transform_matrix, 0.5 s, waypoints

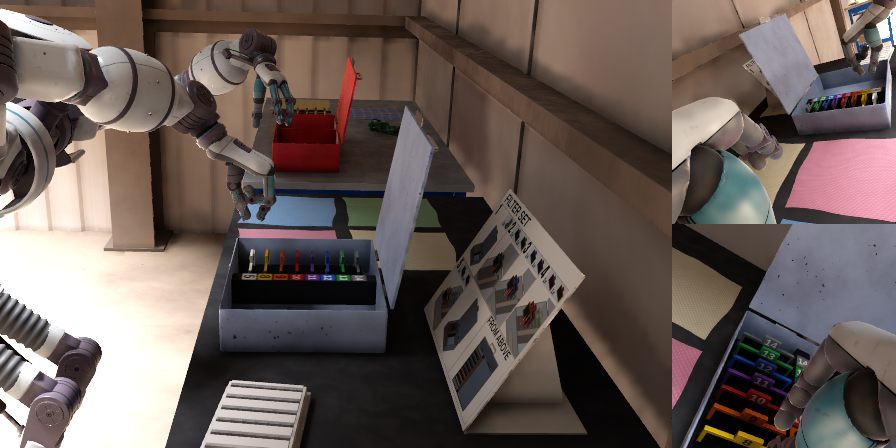R 639 -249 1023, 3 1 -100, 99 -16 3, 1, tips 21 43 153, 24 73 155, 9 55 93. L 646 284 1103, -3 -33 -94, -56 79 -26, 119, tips 21 14 152, 30 -130 154, 6 -130 154. Base. Camera 745 -1747 1535, 4 94 -34, 100 -3 3
right matrix: 0.158 0.987 0.029 0.639 0.987 -0.158 0.013 -0.249 0.017 0.027 -1.000 1.023; gripper: 0.001; thumb: 0.021 0.043 0.153; index: 0.024 0.073 0.155; middle: 0.009 0.055 0.093
left matrix: -0.829 -0.559 -0.026 0.646 -0.521 0.789 -0.326 0.284 0.203 -0.257 -0.945 1.103; gripper: 0.119; thumb: 0.021 0.014 0.152; index: 0.030 -0.130 0.154; middle: 0.006 -0.130 0.154
base: 0.000 0.000 0.000

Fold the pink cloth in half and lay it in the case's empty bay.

right matrix: 0.158 0.987 0.028 0.639 0.987 -0.158 0.015 -0.249 0.019 0.025 -0.999 1.022; index: 0.024 0.072 0.155
left matrix: -0.998 -0.055 -0.024 0.649 -0.054 0.997 -0.051 0.103 0.027 -0.049 -0.998 1.102; thumb: 0.021 0.013 0.152
